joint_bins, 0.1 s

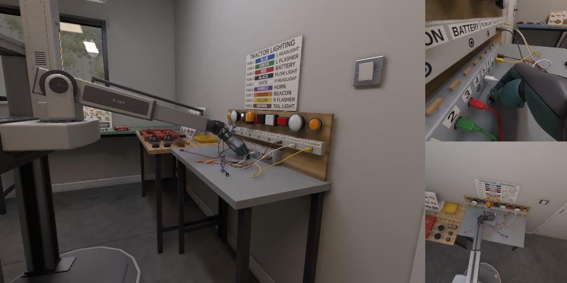R joints -22 76 282 -55 -61 136, 887 182 801, 61 7 -79, 17 -98 4, 0, tips 20 52 119, 16 61 122, 6 36 86, -8 31 77, -18 32 69. Torso joints 634. Base. Camera 440 -927 1074, 21 96 -17, 98 -21 2

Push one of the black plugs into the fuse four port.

128 128 125 128 128 128 0 128 128 128 128 127 127 128 128 127 128 127 127 128 128 127 128 128 128 128
